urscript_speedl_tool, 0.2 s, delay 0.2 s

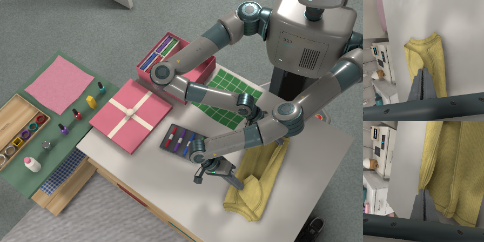R 290 1496 653, 59 75 -29, -68 66 33, 3. L 109 1474 455, 59 75 -28, -68 66 33, 3. Base. Camera 1527, -7 89 45, 100 8 0

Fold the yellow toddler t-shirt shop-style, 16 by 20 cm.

speedl(in_tool([0.001, -0.001, 0.002, 0.00, 0.00, 0.00]), a=5) # right
rq_move(252) # right
speedl(in_tool([0.004, 0.005, 0.008, -0.02, -0.01, -0.04]), a=5) # left
rq_move(252) # left
set_base([0.000, 0.000, 0.00])
